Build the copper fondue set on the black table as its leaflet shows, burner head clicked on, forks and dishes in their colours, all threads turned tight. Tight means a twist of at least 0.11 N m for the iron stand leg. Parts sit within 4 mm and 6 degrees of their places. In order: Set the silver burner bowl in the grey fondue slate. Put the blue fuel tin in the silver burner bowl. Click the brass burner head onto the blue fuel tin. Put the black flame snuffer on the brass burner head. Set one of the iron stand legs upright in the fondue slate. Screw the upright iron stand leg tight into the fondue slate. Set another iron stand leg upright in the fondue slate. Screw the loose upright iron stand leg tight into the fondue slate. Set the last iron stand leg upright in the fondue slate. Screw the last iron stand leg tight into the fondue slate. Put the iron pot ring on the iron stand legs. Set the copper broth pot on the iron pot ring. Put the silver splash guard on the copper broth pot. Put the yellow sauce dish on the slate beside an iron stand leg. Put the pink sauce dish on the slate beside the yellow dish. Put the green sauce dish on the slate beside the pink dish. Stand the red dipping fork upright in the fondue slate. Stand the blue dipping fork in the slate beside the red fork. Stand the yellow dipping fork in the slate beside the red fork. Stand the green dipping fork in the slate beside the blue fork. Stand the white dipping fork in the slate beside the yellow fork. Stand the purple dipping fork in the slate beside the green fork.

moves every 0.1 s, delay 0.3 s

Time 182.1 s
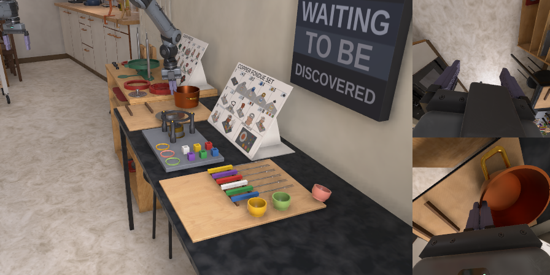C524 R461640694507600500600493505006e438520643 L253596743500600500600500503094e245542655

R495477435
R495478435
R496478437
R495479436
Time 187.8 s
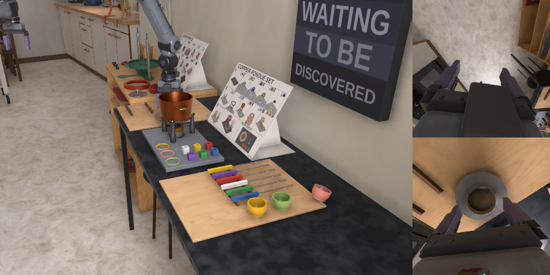C524 R461645653500600500599500486094e440511620 L254596742500600500600500503094e245542655

hold
hold
R500509500
R500517500
R499519500
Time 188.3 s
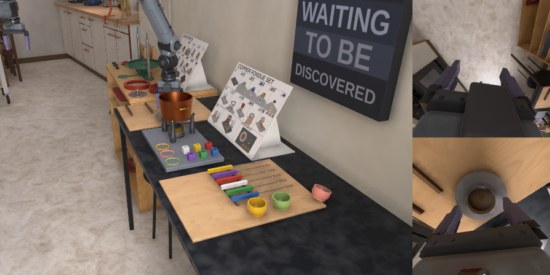C524 R461645653500600500599500486094e440511620 L254596742500600500600500503094e245542655

R500515500500499500477
R500508500
R500503500
hold
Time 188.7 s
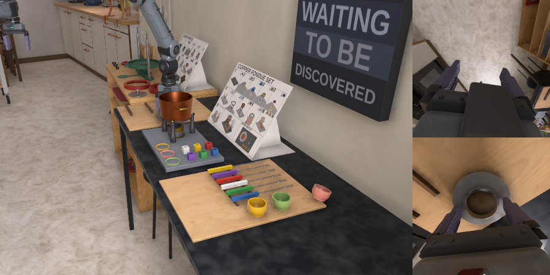C524 R461652653500600500599500487094e438517624 L254596742500600500600500503094e245542655

hold
hold
R500496499
R500481499
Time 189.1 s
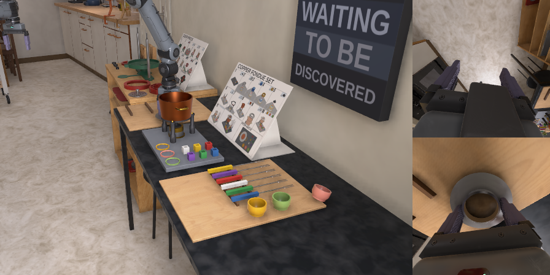C524 R461653653500600500599500487079e437518624 L254596742500600500600500503094e245542655

R501464500
R502448500
R501438499
R502436492
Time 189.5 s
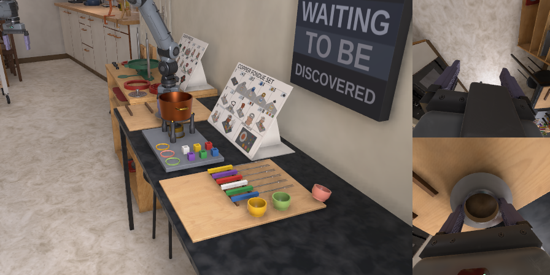C524 R460648653500600500599500487079e440511620 L253596742500600500600500503094e245542655

R504439483
R507449468
R510460454
R511473443
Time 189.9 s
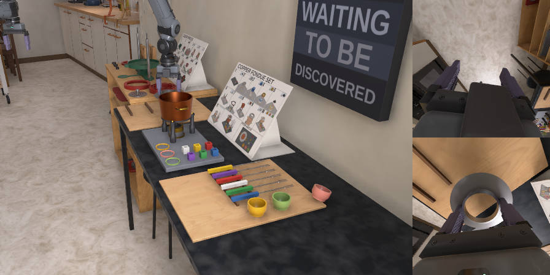C524 R461621651501600500599499487079e446487609 L254596742500600500600500503094e246542655

R513483438
R513488437
R514490437
R514492439
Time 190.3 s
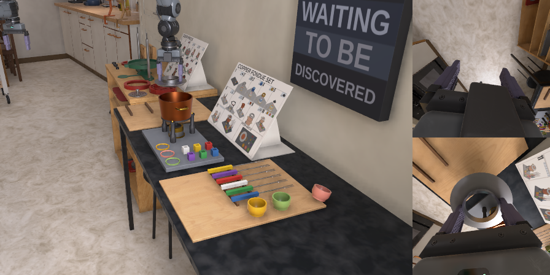C524 R465606629500600500599500487079e444467602 L254596742500600500600500503094e246542655

R512496446
R507509466
R502520487
R499516499
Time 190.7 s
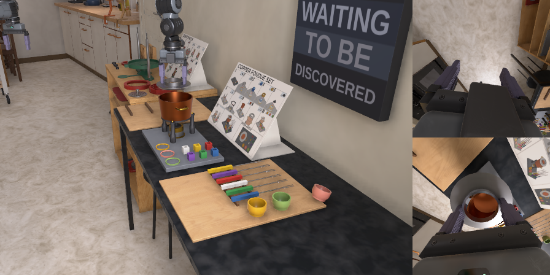C524 R471602602500600500599500487079e443461601 L254596742500600500600500503094e246542655

R500505500
hold
hold
hold
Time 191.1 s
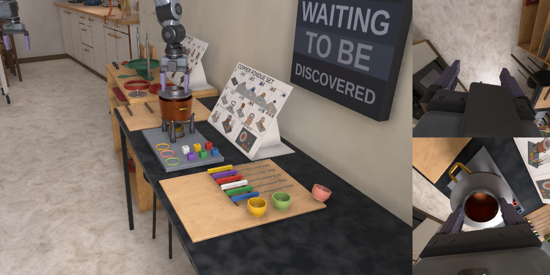C524 R472608597500600500599500487079e443467601 L253596742500600500600500503094e245542655

R500504501
R500509501
R500510501
R500508500
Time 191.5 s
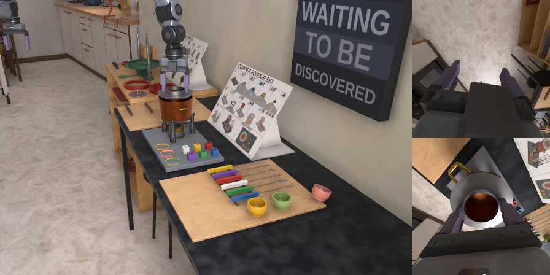C524 R473608596500600500599500487079e443468601 L254596742500600500600500503094e245542655

R500505500
hold
hold
hold
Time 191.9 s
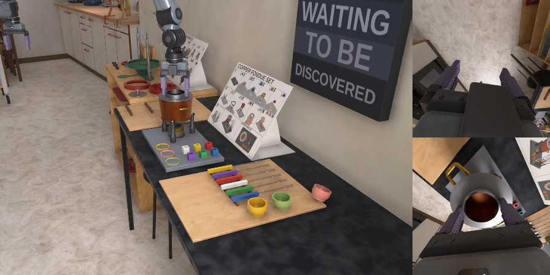C524 R473612597500600500599500487079e444471602 L254596742500600500600500503094e245542655

hold
R500501500500500500513
hold
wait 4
R500493500
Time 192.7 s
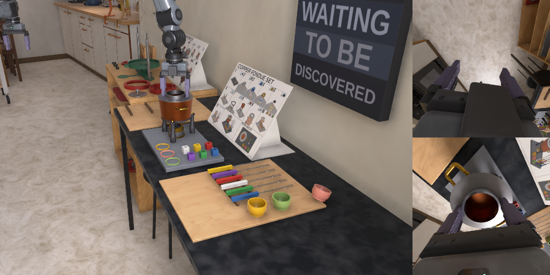C524 R473612597500600500599500487092e444471602 L254596742500600500600500503094e245542655

R500480500
R501465499
R501453499e492457495
R500451500
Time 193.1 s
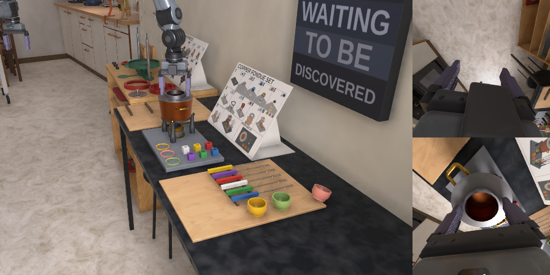C524 R472608597500600500599500487092e444467601 L254596742500600500600500503094e245542655

R499458500
R499472500
R500488501
hold
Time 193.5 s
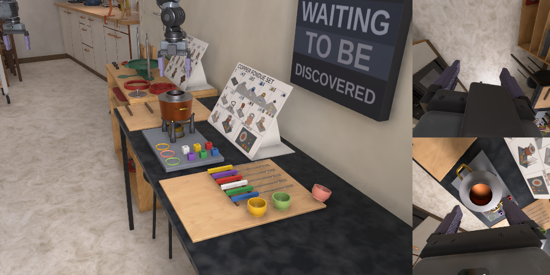C524 R473588596500600500599500487092e440449600 L254596742500600500600500503094e245542655

hold
hold
hold
B500496498
B499487492
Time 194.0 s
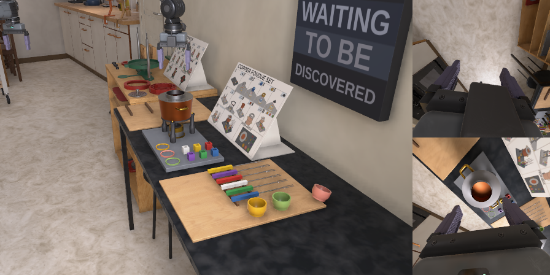C524 R473585597500600500599500487092e439446600 L254596742500600500600500503094e245542655

B498474484
B497461476
B496451470
B496444465
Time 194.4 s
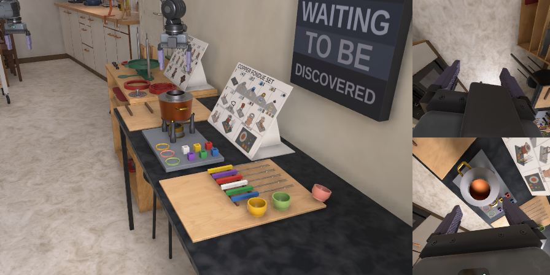C524 R475585590500600500599500485092e442446594 L260596741500600500600500501094e250542654

B495440463
B495440463
B495443465
B496449468
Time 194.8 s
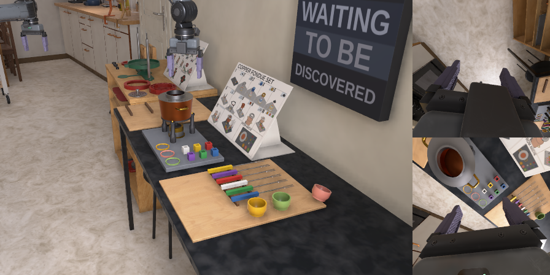C524 R487585560500600500597500475092e454446567 L289596732500600500600500490094e269542646

B497458474
B498470481
B499483489
B500493495
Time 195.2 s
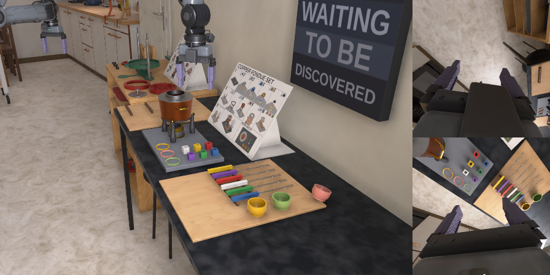C524 R496585529500600500594500465092e463446541 L315596720500600500598500481094e287542638

B504494496
B511486493
B517476488
B523467484
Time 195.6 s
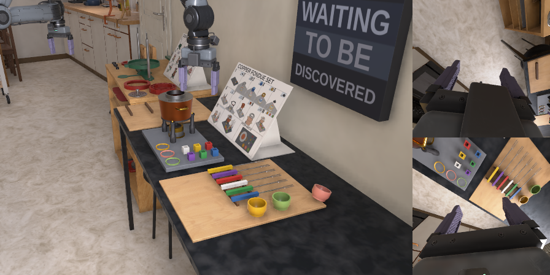C524 R497585523500600501593500463092e466446535 L321596718500600500598500478094e292542636

B527459480
B531453477
B534450475
B535447474
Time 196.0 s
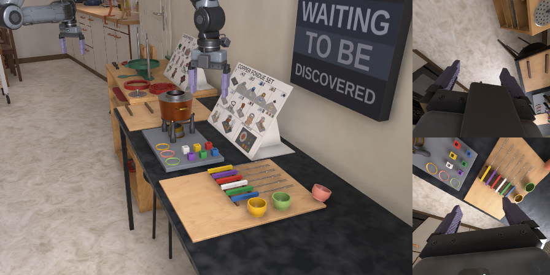C524 R508585514500600501591500459092e477446527 L342596718500600500596500474094e309542636

B536446473
B536446473
B535448475
B532452477
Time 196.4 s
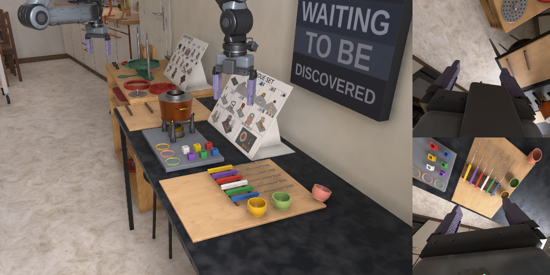C524 R527585497500600500587500452092e497446513 L377596714500600500594500466094e337542636

B529457478
B525463481
B520471485
B514479489
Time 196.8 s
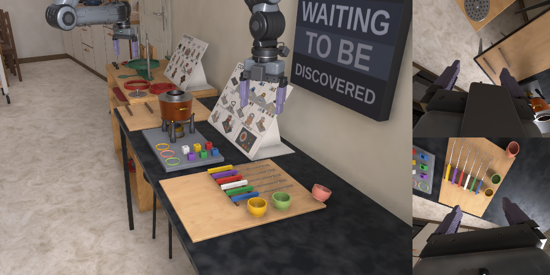C524 R543585481500600500584500445092e514446499 L410596707500600500591500459094e364542633

B509488494
hold
hold
hold
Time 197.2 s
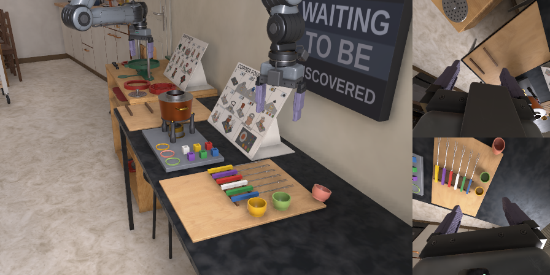C524 R550585472500600500582500442092e521446491 L425596703500600500590500456094e376542631

hold
hold
hold
hold
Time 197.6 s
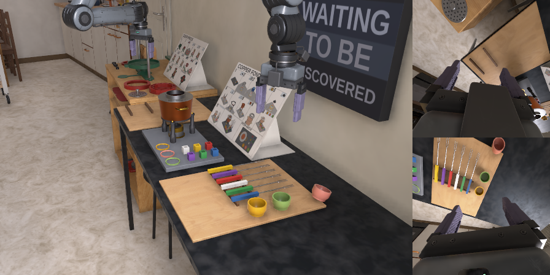C524 R549585473500600500582500442092e521446492 L424596704500600500590500456094e376542631

Le496500505
Le490500512
Le486500517
Le486500519
L498500501e489500515
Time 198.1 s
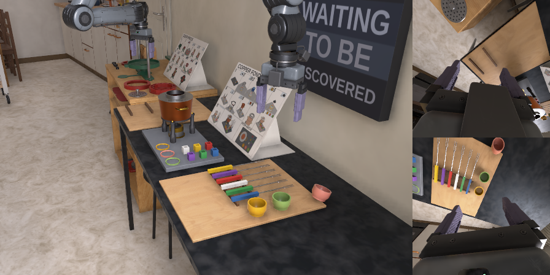C524 R549585473500600500582500442092e521446492 L424596704500600500590500456094e374542633

L488498503e497499501
L476496504e505498487
L463494506e512498478
L455493508e513499482
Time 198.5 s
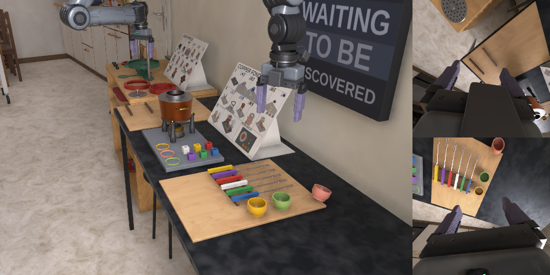C524 R549585473500600500582500442092e521446492 L423596704500600500590500456094e370542638

L453493509e512500488
L457496509e513503493
L473506506e514505497
L489513503e511505501
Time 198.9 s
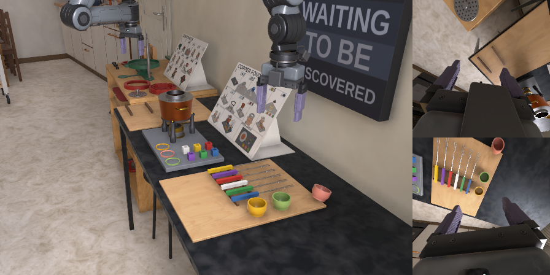C524 R549585473500600500582500442092e521446492 L407593707501600500590499456094e376542630

L497510501e505503502
Le499501501
hold
hold
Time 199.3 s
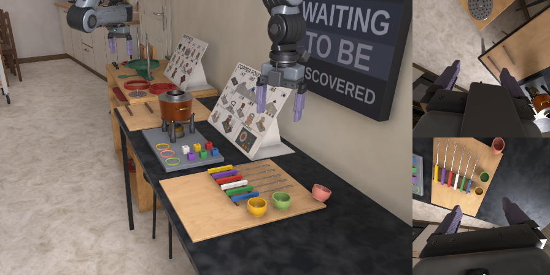C524 R550585473500600500582500442092e521446492 L397596709501600500590499456094e381544629

hold
R500501500 L500501500
R500506500e500506500 L500506500e501505501
R500514500e500514500 L500514500e500514501
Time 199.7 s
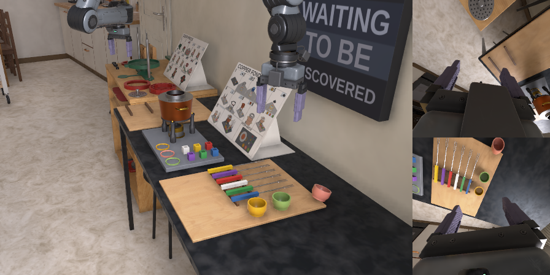C524 R549585473500600500582500442092e521446492 L396596709500600500590500456094e381544629

R500521500e500521500 L500521500e501521500
R500524500e501524500 L500524500e504523500
R500524500e501523500 L500524500e505522500
R500522500e501522500 L500523500e503521500
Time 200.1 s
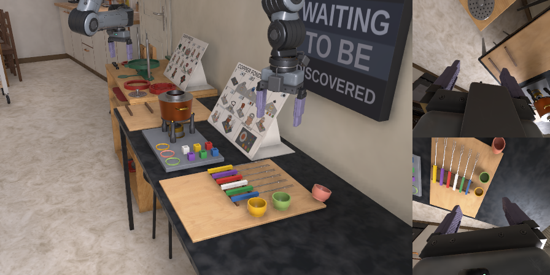C524 R549591473500600500582500442092e521452491 L396602709500600500590500456094e381549629

R499518500e499518500 L499518500e497519501
R500510500e498511501 L500509500e492514501
Le494506501
L500500500
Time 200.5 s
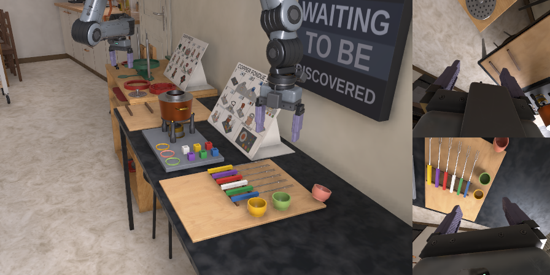C524 R549600473500600500582500442092e522462491 L397612709500600500590500456094e382558629

hold
hold
R499503500500501500476
R496515498499505502500
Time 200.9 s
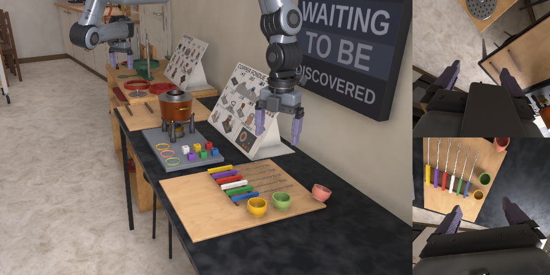C524 R550601473500600500582500442092e521462492 L396612709500600500590500456094e381560629

R492530496497510504500
R487547494494518507500
R485557491492525509500
R483561491492527509500
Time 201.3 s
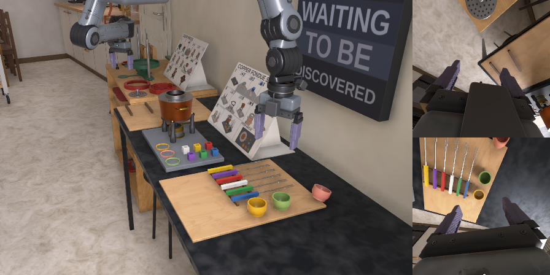C524 R548608472497600499577502436092e523469491 L396612709500600500590500456094e381560629

R484559492492525509500
R488547495494518507500
R494533498496510503500
R498517498498504501500
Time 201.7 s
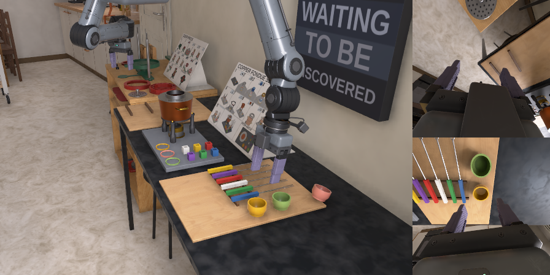C524 R541634468481598492547502412068e527496492 L396612709500600500590500456094e381560629

R500505499499501500500
R501500499
hold
hold
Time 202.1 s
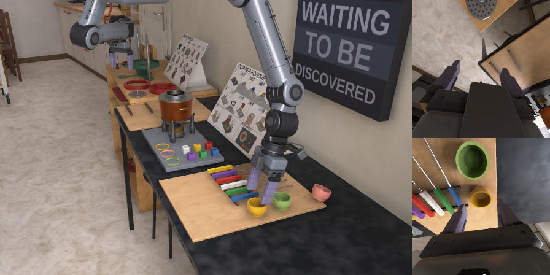C524 R539643467477597491538500408068e527507494 L396612709500600500590500456094e381560629

R500511500
R500521500
R498523501
R499519500500500500477
R500511499
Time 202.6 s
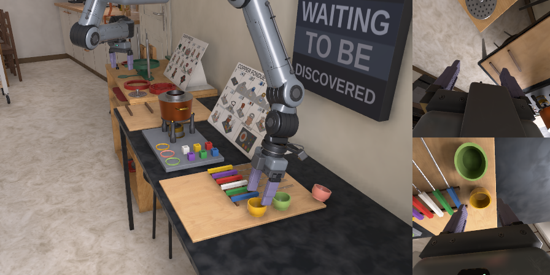C524 R539646467477597491538500408068e527512495 L397612709500600500590500456094e381560629

hold
hold
hold
hold
